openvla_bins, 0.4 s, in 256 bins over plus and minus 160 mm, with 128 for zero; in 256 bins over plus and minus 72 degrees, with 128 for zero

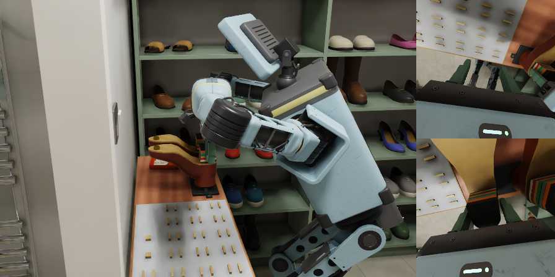R -1 56 1572, -1 94 33, -12 -33 93, 61. L 6 55 1351, -1 94 34, -13 -34 93, 65. Base. Camera 723, 0 -94 -33

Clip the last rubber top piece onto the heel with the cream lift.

128 117 124 128 128 128 142 128 128 128 128 128 128 150 128 128 128
